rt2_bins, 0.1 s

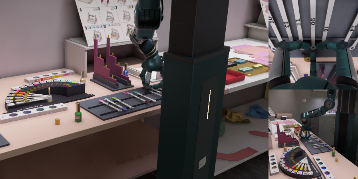R 229 -241 14, 4 2 -100, 66 75 4, 20, tips 0 -18 136, 16 9 136, -16 9 136. Base. Camera -684 1039 564, 58 -74 -33, -78 -63 4

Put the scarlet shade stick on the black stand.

0 128 128 128 128 128 128 223 128 130 128 126 127 128 129 128 128 128 128 128
